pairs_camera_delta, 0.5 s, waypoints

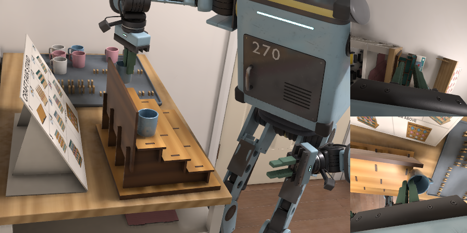R -135 -138 1349, -15 86 49, -63 -46 63, 5. L 263 142 1243, -89 10 -44, 12 -88 -45, 24. Base. Camera 724, 12 -88 -46

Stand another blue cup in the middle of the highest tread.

R: position x=+44 y=+45 z=-129 rotation rx=-0.6 ry=+5.5 rz=+2.4 grip=-5 | L: position x=+0 y=+0 z=+0 | base forward=+0 left=+0 turn_left=+0.0
